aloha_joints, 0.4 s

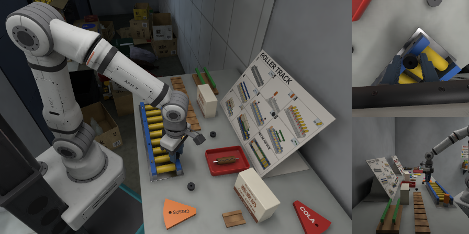R joints 64 2 126 0 51 -155, 222 -331 66, 0 -1 -100, -100 -2 0, 33. Torso joints 360. Base. Camera -152 -588 683, 60 41 -69, 56 -83 -1
[1.115, 0.039, 2.199, -0.002, 0.898, -2.701, 0.30, 0.360, 0.000, 0.000, 0.000]

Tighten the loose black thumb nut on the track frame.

[1.115, 0.039, 2.200, -0.001, 0.897, -2.700, 0.18, 0.360, 0.000, 0.000, 0.001]
